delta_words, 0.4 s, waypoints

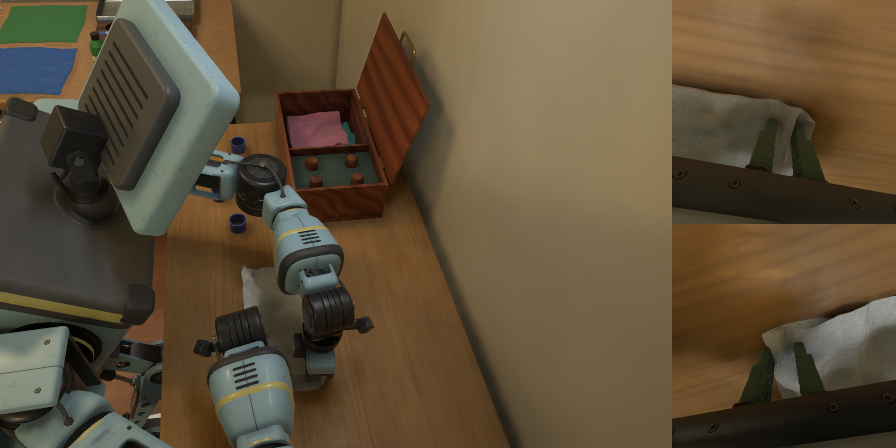R -69 944 440, 13 99 8, -12 -6 99, 24. L 20 944 466, -9 100 -2, 11 -1 -99, 18. Base. Camera 959, 5 74 67, 100 -7 0

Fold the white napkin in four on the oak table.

R right 1 down 2 away 3 tipaway 1 close 11 L down 2 away 1 tipaway 0 close 10 B500500500
